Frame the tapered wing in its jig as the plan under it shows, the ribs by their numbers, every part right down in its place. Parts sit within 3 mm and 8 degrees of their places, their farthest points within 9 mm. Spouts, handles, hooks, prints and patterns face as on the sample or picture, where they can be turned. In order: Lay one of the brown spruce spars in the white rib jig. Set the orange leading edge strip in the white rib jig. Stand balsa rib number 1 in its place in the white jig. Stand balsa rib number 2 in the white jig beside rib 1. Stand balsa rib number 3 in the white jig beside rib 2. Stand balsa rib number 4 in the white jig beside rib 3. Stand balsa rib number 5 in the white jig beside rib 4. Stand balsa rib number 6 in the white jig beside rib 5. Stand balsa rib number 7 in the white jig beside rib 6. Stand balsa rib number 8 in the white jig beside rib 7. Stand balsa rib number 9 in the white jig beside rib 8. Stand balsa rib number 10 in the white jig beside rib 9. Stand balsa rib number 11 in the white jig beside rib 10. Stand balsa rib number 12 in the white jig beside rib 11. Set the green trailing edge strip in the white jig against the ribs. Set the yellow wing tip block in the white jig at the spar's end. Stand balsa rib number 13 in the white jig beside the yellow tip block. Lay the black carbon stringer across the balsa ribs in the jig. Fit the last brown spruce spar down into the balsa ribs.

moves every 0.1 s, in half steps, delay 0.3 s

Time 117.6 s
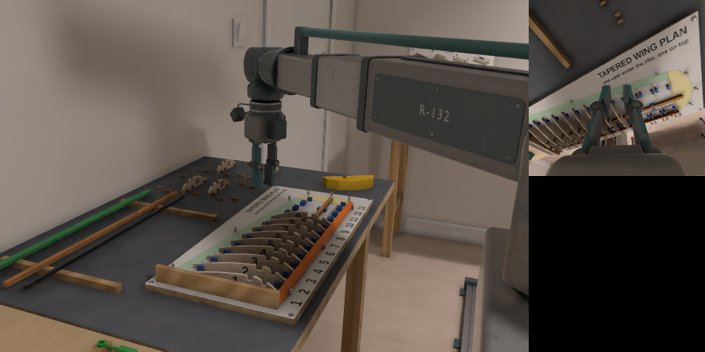C517 R499579509500600499579501561020e510523489

R444500563501552501500
R441500563501552501500
R441500563500552500500
R441500563500552500500
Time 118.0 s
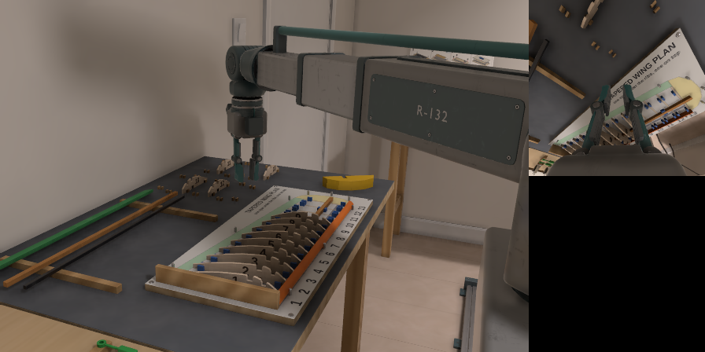C517 R490579519500600499593500536020e501523499

R442500564500552500500
R442500564500552500500
R442500564500552500500
R442502564501552499500
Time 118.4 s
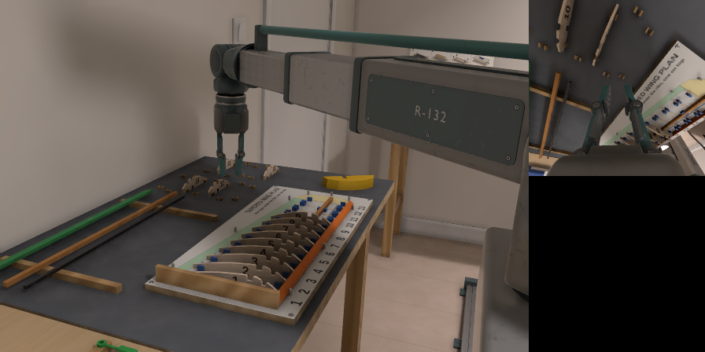C517 R481579529500600499600500508020e492523509

R439502567501550499500
R431510575500542500500
R427518579500532500500
R442532561
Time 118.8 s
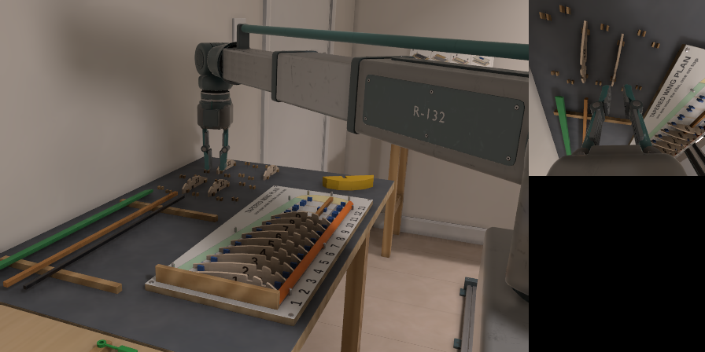C517 R472579539500600500598500479020e483523519

R465540536
R488532514501504501500
hold
hold
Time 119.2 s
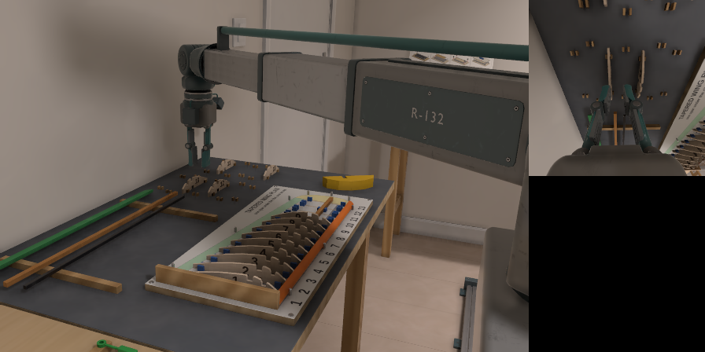C517 R462583550500600499593499463020e474526530

R500502500
hold
hold
R500514500
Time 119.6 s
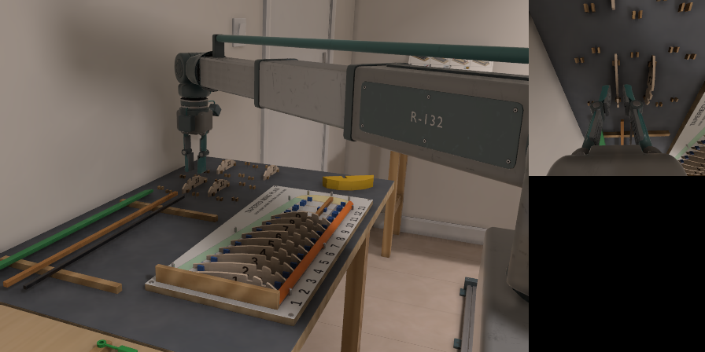C517 R461586551500600500593500462020e474528530

R501528501
R501536501
R501534501
R500522500
hold
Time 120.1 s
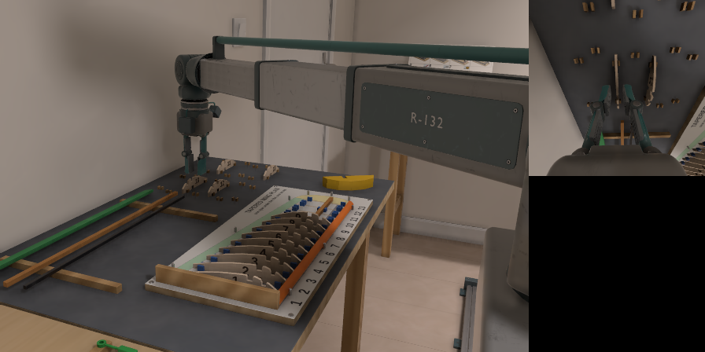C517 R461588551500600500593500462020e474531530

hold
R500500500500500500480
R500500500
hold
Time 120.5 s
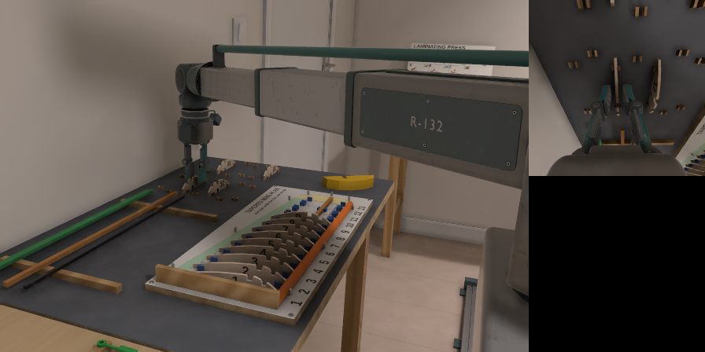C517 R461592551500600500593500462020e474534530

hold
hold
hold
R500496500
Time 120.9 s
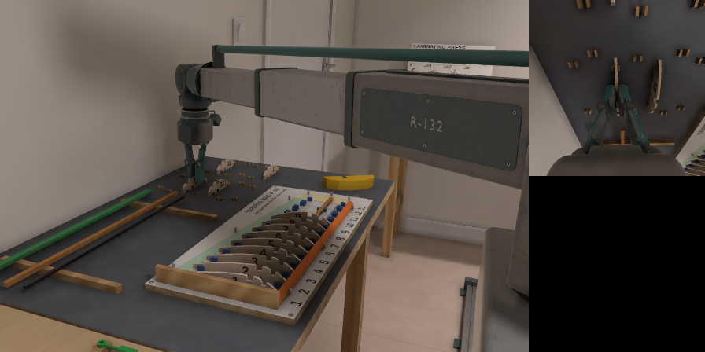C517 R461592551500600500593500462003e474534530

R500478500
R503454497500498500500
R516432485500492500500
R534424469500482500500
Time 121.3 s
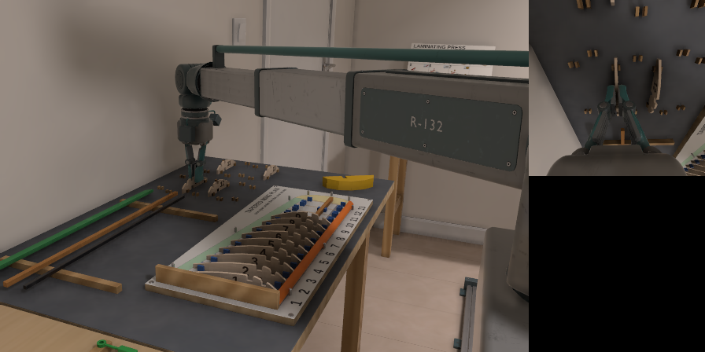C517 R461591551500600500593500462003e474533530

R549438456500470500500
R557458447500458500500
R560480444499452499500
R560490444499448499500
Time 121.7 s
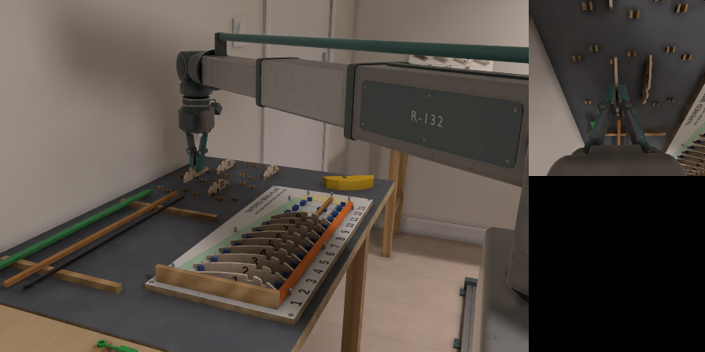C517 R464582549500600500595500467003e478523526

R562496443500448500500
R562498443500448500500
R562500443500448500500
R563500444500448500500
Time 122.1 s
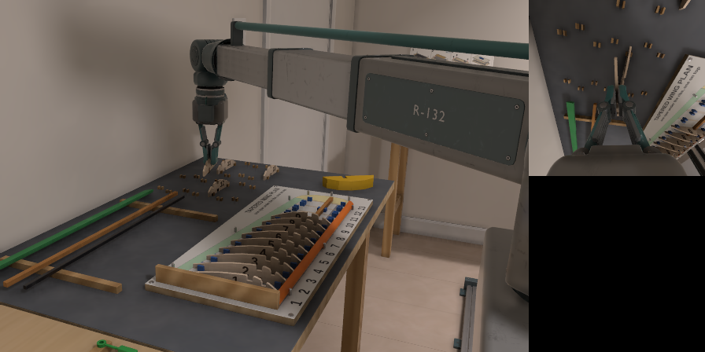C517 R473578540500600500600500493003e487521517

R563500444499448499500
R563500444499448499500
R562500443499448499500
R562500443500448500500
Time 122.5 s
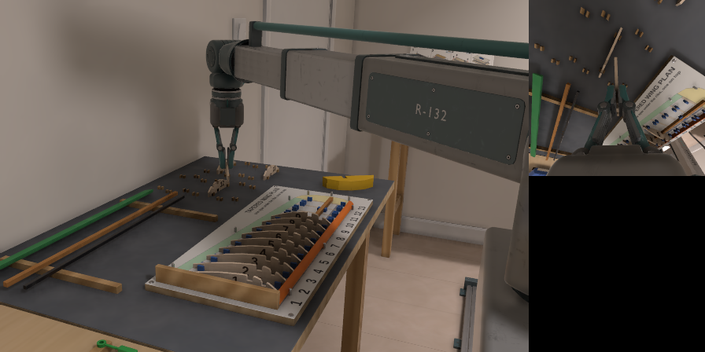C517 R483578531500600500598500521003e496521508

R562500443500448500500
R562500443500448500500
R562500443500448500500
R562500443500448500500
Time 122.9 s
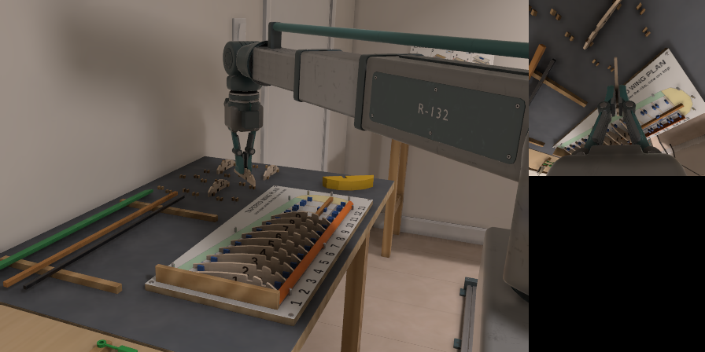C517 R493578522500600500588500548003e505521499

R562500443500448500500
R562500443500448500500
R563500444499448499500
R565502440499448499500
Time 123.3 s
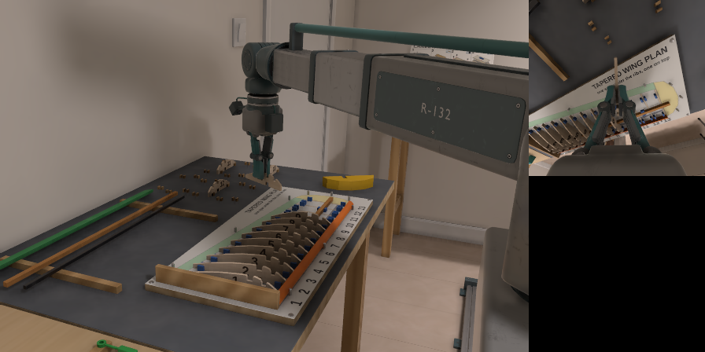C517 R503578513500600500571500571003e515521490

R575508433499456499500
R580516428500466500500
R563530442
R536538465
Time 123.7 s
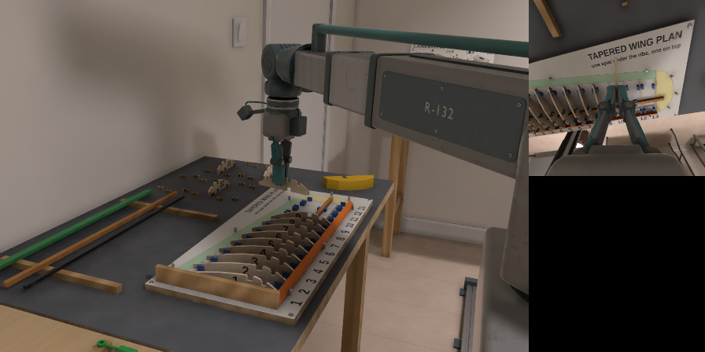C517 R513578504500600500548500588003e524521480

R514532486
hold
hold
R500502500
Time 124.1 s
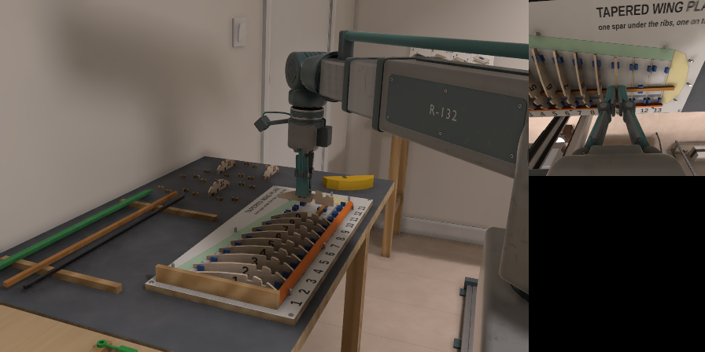C517 R522582496500600500538500593003e531526473

hold
hold
R500508500
R500518500
R500524500
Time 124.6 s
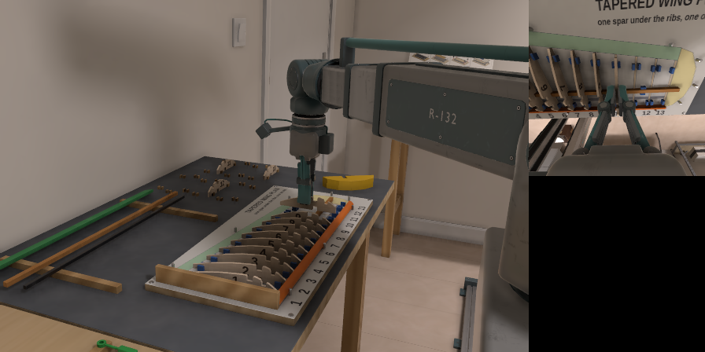C517 R522584496500600500538500593003e531526473

R500528500
R500526500500498500500
R500522500
R500516500499498501500
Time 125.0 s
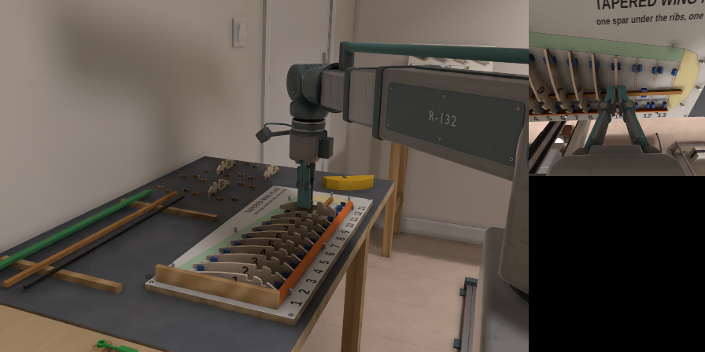C517 R522587496500600500538500593003e531529473

hold
hold
hold
R500508500500500500510
